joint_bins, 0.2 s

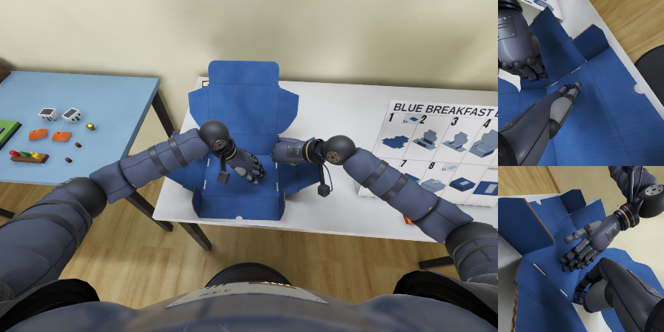R joints 25 43 -46 108 58 -45 -51, 500 -112 55, 47 4 -88, 9 99 9, 0, tips 13 40 123, 17 51 125, 6 44 68, -10 40 60, -21 39 55. L joints 45 24 -67 97 53 -77 -19, 452 43 26, 1 34 -94, -16 93 34, 30, tips 56 -104 74, 26 -143 97, 4 -154 101, -17 -145 97, -40 -123 85. Torso joints 720. Base. Head -1 58. Camera 116 -2 637, 53 -1 -85, -2 -100 0

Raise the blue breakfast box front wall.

138 127 127 123 141 119 126 1 128 128 128 128 128 128 128 128 127 128 128 127 127 128 127 128 128 128 128 128 128 128 40 128 128 128 128 128 128 128 128 128 128 128 128 128 128 128 128 128 128 128 128 128
